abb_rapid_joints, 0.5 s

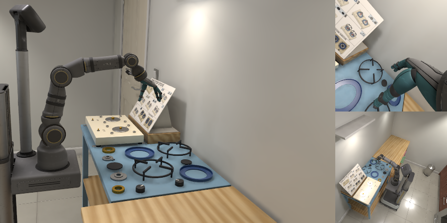R joints -9 2 -14 79 3 62 -5, 510 -8 303, 0 0 -100, 100 0 0, 81, tips 13 -10 103, 18 89 104, 3 90 105. Torso joints 488. Base. Camera 45 -1389 605, 37 90 -24, 93 -36 7
MoveAbsJ [-9.4,2.1,-13.5,79.1,3.2,61.9,-4.5], vmax, fine, tool0;
g_MoveTo 80.6;
Set_thumb [12.6,-10.3,103.3];
Set_index [17.8,89.0,104.3];
Set_middle [3.4,89.6,105.3];
Set_torso [488.1];
Set_base [0.0,0.0,0.0];

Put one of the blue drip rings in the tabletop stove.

MoveAbsJ [-7.5,4.3,-15.4,84.2,2.9,53.4,-2.8], vmax, fine, tool0;
g_MoveTo 72.0;
Set_thumb [12.6,-4.7,104.2];
Set_index [17.8,83.8,104.8];
Set_middle [3.4,86.3,104.8];
